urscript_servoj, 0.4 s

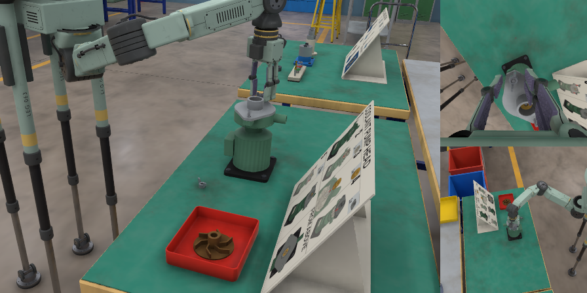R joints 20 109 -79 82 -72 103 -19, 728 224 207, 0 0 -100, 100 -8 0, 43. Torso joints 581. Base. Camera 1318 -735 585, -54 71 -44, 79 62 3
servoj([0.3441, 1.9056, -1.3875, 1.4294, -1.2534, 1.7901, -0.3342])
rq_move(164)
set_torso([0.581])
set_base([0.000, 0.000, 0.0000])

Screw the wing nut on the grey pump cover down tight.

servoj([0.3371, 1.8904, -1.3685, 1.4257, -1.2715, 1.8092, -0.5810])
